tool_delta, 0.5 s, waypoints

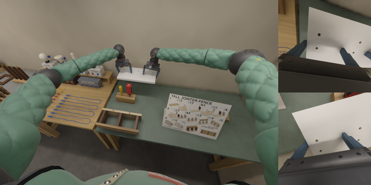R 99 595 755, -14 99 4, -97 -14 19, 110. L -131 593 797, 14 99 -2, 98 -14 -17, 110. Base. Camera 860, 0 74 67, 100 0 0

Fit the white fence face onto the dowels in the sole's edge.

R623531492496498499500 L380492488496502501499 B500500500
